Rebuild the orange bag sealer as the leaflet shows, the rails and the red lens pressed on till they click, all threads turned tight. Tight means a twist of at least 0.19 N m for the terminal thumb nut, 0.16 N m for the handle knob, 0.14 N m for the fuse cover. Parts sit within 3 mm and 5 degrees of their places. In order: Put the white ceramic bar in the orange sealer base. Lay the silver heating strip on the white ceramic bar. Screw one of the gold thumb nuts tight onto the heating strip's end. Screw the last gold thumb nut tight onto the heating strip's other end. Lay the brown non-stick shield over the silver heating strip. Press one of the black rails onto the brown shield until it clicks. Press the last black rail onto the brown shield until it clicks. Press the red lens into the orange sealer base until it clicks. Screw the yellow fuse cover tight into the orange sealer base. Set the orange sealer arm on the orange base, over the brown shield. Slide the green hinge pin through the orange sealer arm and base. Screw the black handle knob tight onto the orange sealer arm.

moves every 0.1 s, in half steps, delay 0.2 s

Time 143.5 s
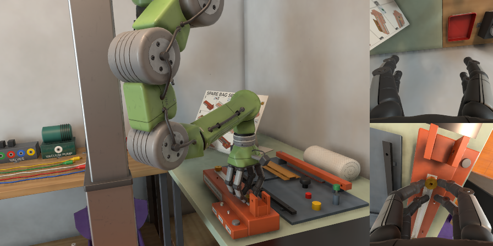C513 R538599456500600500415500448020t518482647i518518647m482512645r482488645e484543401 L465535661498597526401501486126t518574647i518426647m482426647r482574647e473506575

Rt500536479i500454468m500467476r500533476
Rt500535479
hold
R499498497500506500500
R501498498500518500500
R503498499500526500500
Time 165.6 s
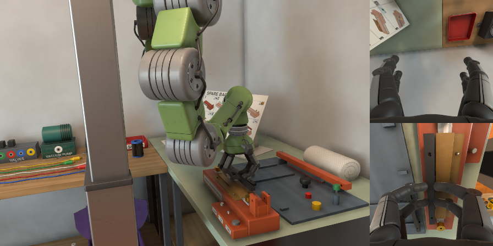C513 R539600484500600500403500476010t519487630i518512630m482512630r482487631e501549417 L465535661498597526401501486126t518574647i518426647m482426647r482574647e473506575

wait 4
R499500497
hold
hold
R499502497
R499506496502500501500
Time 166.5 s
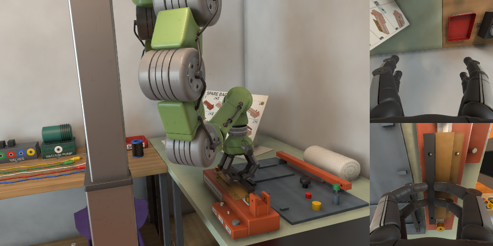C513 R538600484500600500403500476010t519487630i518512630m482512630r482487631e501549417 L465535661498597526401501486126t518574647i518426647m482426647r482574647e473506575

R499510496
R499510497
R501510498
R501510498
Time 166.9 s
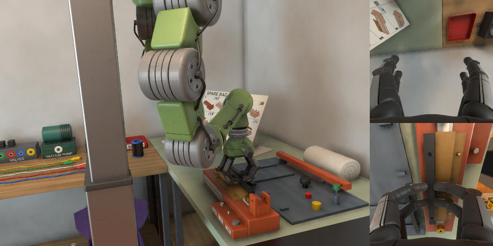C513 R538602484500600501403500476010t519487630i518512630m482512630r482487631e501549417 L465535661498597526401501486126t518574647i518426647m482426647r482574647e473506575

R499506497
R499502497r500515491
hold
hold
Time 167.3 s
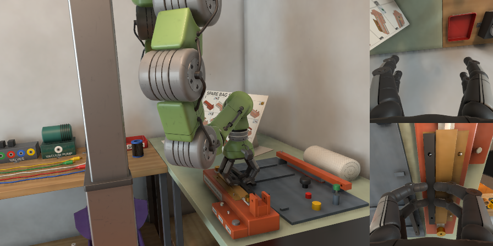C513 R538603484500600501403500476010t519487630i518512630m482512630r482487631e501550417 L465535661498597526401501486126t518574647i518426647m482426647r482574647e473506575

Rt500504498i500494497m500493496r500508496
Rt500501500i500499500m500499500r500501500
Rt500499500i500501500m500501500r500499500
Rt500498500i500502500m500502500r500498500
Rt500497500i500502500m500503500r500498500
Rt500497500i500503500m500503500r500497500
Rt500497500i500504501m500504501r500497500
Ri500505501m500504501
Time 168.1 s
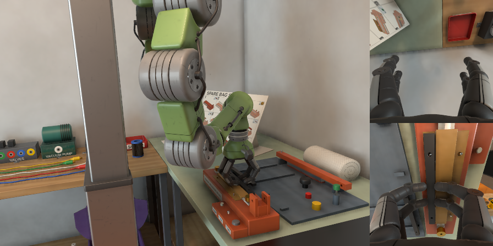C513 R538604484500600501403500476014t519484630i518514629m482514630r482484631e501550417 L465535661498597526401501486126t518574647i518426647m482426647r482574647e473506575

Rm500504501
Ri500504501m500504501
R499496497
R499486497498500499500
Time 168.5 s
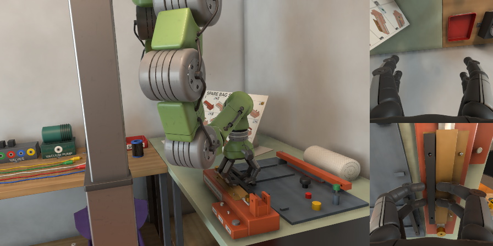C513 R538604484500600501403500476020t519482630i518517629m482517630r482482631e501550417 L465535661498597526401501486126t518574647i518426647m482426647r482574647e473506575

R500484500i500500501
Ri500499500m500499500
Rm500499500
R499498497
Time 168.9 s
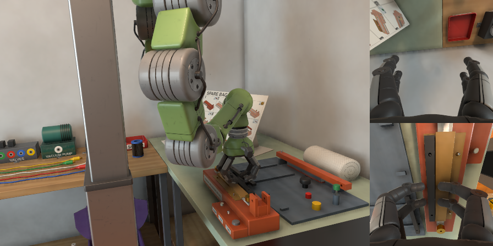C513 R538601484500600500403500476022t519481630i518519630m482519631r482482631e501549417 L465535661498597526401501486126t518574647i518426647m482426647r482574647e473506575

Rt500500501
Rt500505501i500495500m500495500r500505500
hold
Rt500504500i500495500m500495500r500505500
Rt500503500i500495500m500495500r500505500
Rt500503500i500495500m500495500r500505500
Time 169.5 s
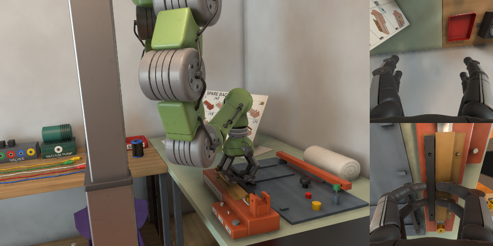C513 R538601484500600500403500476014t519485631i518515630m482515631r482485631e501549417 L465535661498597526401501486126t518574647i518426647m482426647r482574647e473506575

Rt500503500i500495500m500495500r500505500
Rt500504500i500495500m500495500r500505500
Rt500504500i500495500m500495500r500505500
Rt500504500i500496500m500496500
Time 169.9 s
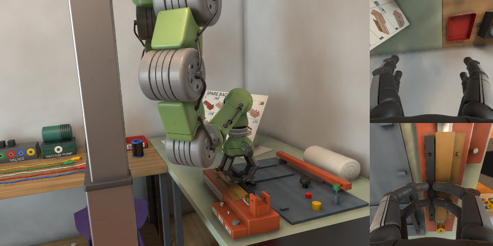C513 R538601484500600500403500476005t519489631i518510630m482510631r482491631e501549417 L465535661498597526401501486126t518574647i518426647m482426647r482574647e473506575

Rt500505499
R499504497t500506496i500491495m500490494r500511494
R499512497t500503498i500495497m500494497r500507496
R501516498t500502498i500496498r500505497
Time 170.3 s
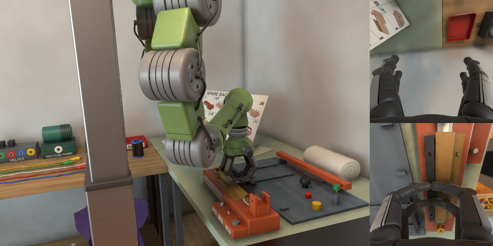C513 R538601484500600500403500476000t519493631i518506631m482507632r482493632e501549417 L465535661498597526401501486126t518574647i518426647m482426647r482574647e473506575

R499520497t500501499m500496498r500504498
R499528497t500510493i500484489m500483489r500517489
R499534497t500518487i500473479m500472478r500527478
R499536496t500522482i500469471m500467470r500532470
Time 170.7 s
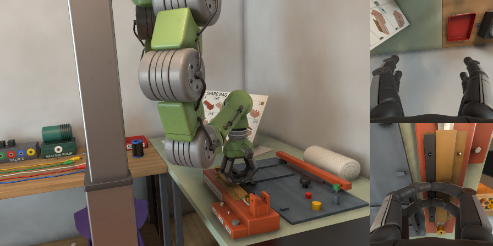C513 R538603484501600501403501476000t519494630i518505630m482506630r482495630e501550417 L465535661498597526401501486126t518574647i518426647m482426647r482574647e473506575

Rt500521484i500469473m500468472r500532472
hold
hold
hold
